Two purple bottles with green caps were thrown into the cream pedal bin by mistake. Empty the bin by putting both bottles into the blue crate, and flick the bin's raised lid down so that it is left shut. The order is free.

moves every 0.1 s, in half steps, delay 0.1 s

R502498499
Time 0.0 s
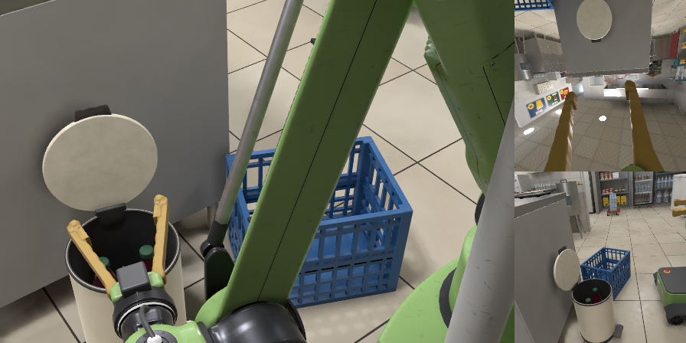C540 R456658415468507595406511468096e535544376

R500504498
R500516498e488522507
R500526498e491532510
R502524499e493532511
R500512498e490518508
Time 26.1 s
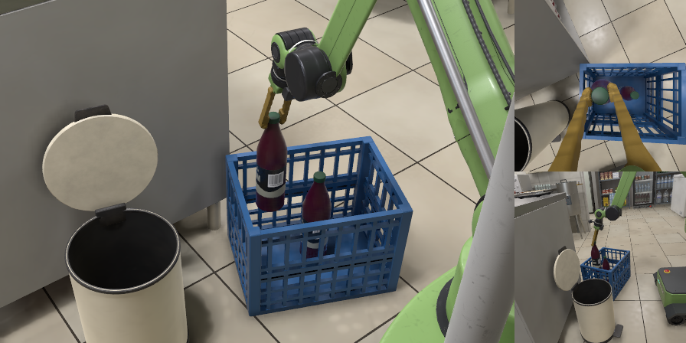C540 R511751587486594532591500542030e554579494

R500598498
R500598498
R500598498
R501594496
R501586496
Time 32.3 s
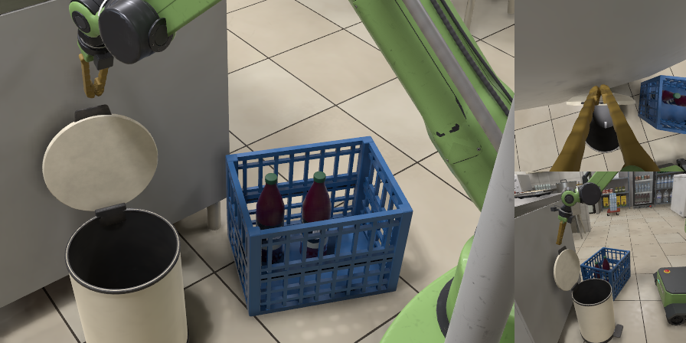C540 R416706554477590537585500552000e523568458

R502528500
R503524497
R506514483
R513504464
R523500440
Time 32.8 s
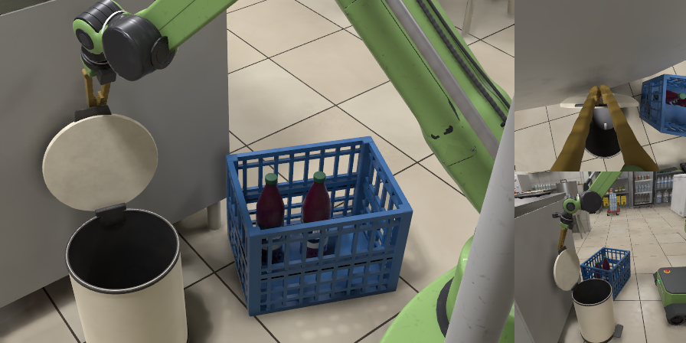C540 R417714553477590537586500552000e521571460

R530502419
R536504406
R541504403500500500540
R543498401500498500540
R545490404499494498540
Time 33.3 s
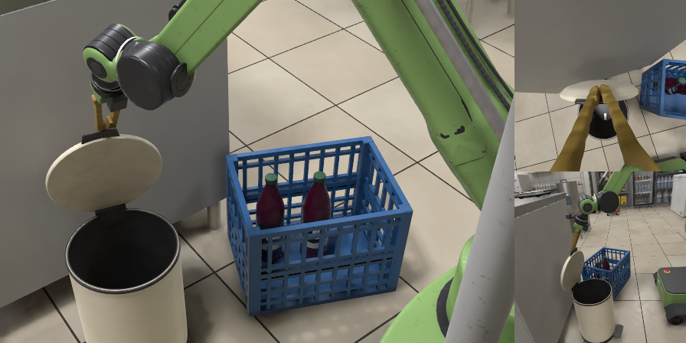C540 R425715532477590538585500552000e525563450

R548474407499488498540
R552458416498484500540
R554444423498482500540
R557438430498480500540
R558434434498480500540
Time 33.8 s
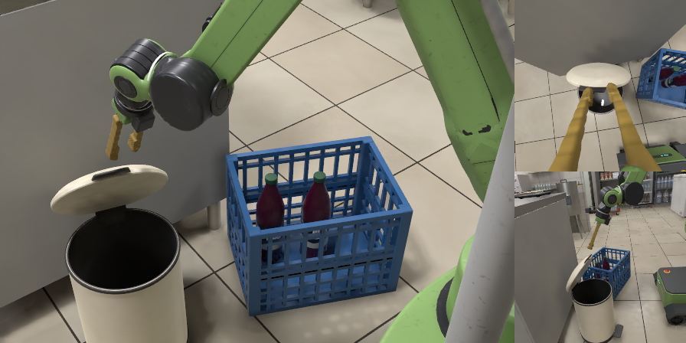C540 R439707509473590535579500561032e537550437

R555434437498480500540
R550436440500484500540
R546444448500490500536
R535456459
R525470473500498500500
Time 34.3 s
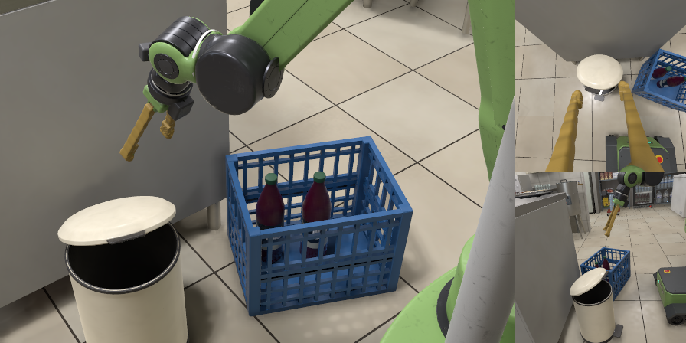C540 R454690492468590530568500573077e561537423

R514484487
hold
hold
R500498498
hold
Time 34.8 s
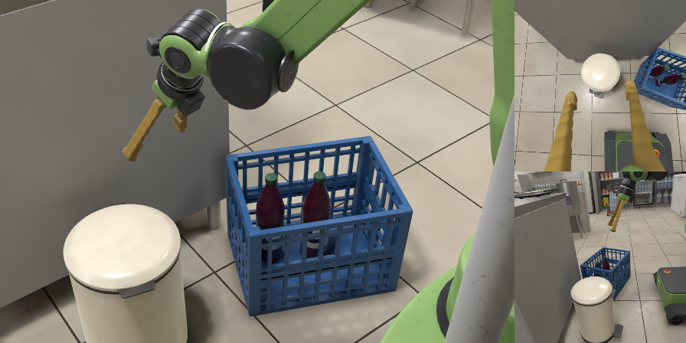C540 R457687489468590530568500574095e566535419

hold
hold
hold
hold
hold
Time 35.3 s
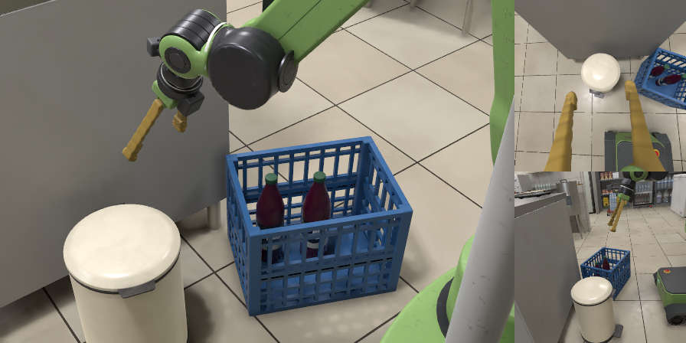C540 R457687489468590530568500574095e566535419

hold
hold
hold
hold
hold
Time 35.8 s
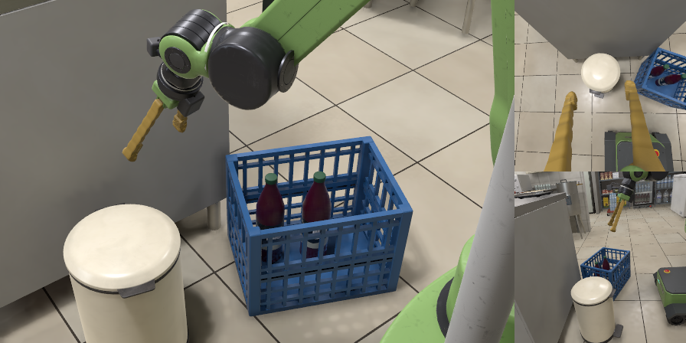C540 R457687489468590530568500574095e566535419

done
